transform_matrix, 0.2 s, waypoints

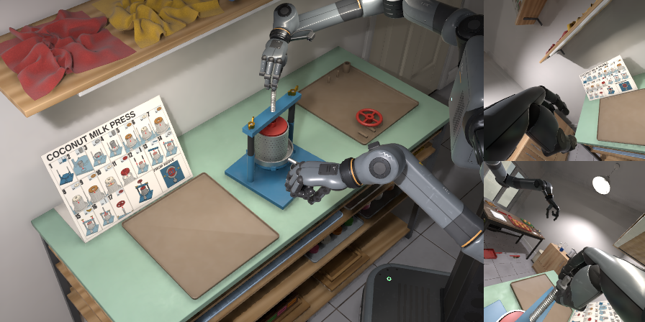R 640 -115 1133, 6 47 -88, 10 88 47, 19, tips 16 29 124, 25 64 125, 6 63 125, -13 40 67. L 490 400 1231, 34 0 -94, -94 0 -34, 24, tips 17 -18 124, 26 -74 125, 6 -44 75, -13 -40 66. Base. Camera 430 1316 2236, 15 -70 -70, -98 -21 0
right matrix: -0.994 0.097 0.057 0.640 0.113 0.876 0.470 -0.115 -0.004 0.473 -0.881 1.133; gripper: 0.019; thumb: 0.016 0.029 0.124; index: 0.025 0.064 0.125; middle: 0.006 0.063 0.125; ring: -0.013 0.040 0.067
left matrix: -0.004 -0.941 0.338 0.490 -1.000 0.003 -0.002 0.400 0.001 -0.338 -0.941 1.231; gripper: 0.024; thumb: 0.017 -0.018 0.124; index: 0.026 -0.074 0.125; middle: 0.006 -0.044 0.075; ring: -0.013 -0.040 0.066
base: 0.000 0.000 0.000

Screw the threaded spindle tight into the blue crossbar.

right matrix: -0.976 0.191 0.106 0.639 0.219 0.860 0.461 -0.115 -0.003 0.473 -0.881 1.133; gripper: 0.002; thumb: 0.018 0.038 0.122; index: 0.025 0.060 0.124; middle: 0.006 0.061 0.123; ring: -0.013 0.040 0.065
left matrix: -0.004 -0.941 0.339 0.489 -1.000 0.004 -0.002 0.399 0.001 -0.339 -0.941 1.232; index: 0.025 -0.073 0.125
base: 0.000 0.000 0.001
